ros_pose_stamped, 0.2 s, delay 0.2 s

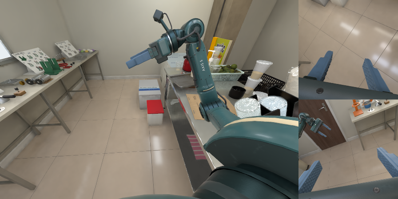R 454 -198 474, 40 83 -40, 86 -48 -15, 110. L 512 348 274, 33 -51 -79, -90 8 -42, 60. Base. Head -32 36. Camera 104 -47 584, 68 -43 -59, -53 -85 0
right_pose: {position: {x: 0.4539, y: -0.1982, z: 0.4742}, orientation: {x: -0.742, y: -0.387, z: -0.438, w: 0.328}}
right_gripper: {position: 0.1100}
left_pose: {position: {x: 0.5121, y: 0.3479, z: 0.2741}, orientation: {x: 0.600, y: -0.732, z: 0.320, w: 0.037}}
left_gripper: {position: 0.0604}
base: {forward: 0.0000, left: 0.0000, turn_left: 0.000}
head: {pan: -0.560, tilt: 0.630}

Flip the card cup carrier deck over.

right_pose: {position: {x: 0.4535, y: -0.1978, z: 0.4745}, orientation: {x: -0.742, y: -0.387, z: -0.438, w: 0.328}}
left_pose: {position: {x: 0.5117, y: 0.3483, z: 0.2741}, orientation: {x: 0.600, y: -0.732, z: 0.321, w: 0.037}}
base: {forward: 0.0213, left: 0.0044, turn_left: -0.023}
